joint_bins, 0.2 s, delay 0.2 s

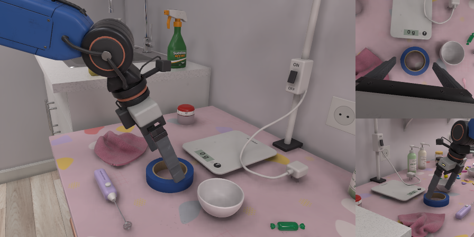R joints 66 -9 117 8 51 161, 518 -544 55, 25 -29 -92, -77 -64 -1, 128. Camera 28 -692 365, 90 22 -38, 25 -97 2

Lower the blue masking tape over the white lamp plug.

128 130 130 128 123 128 255
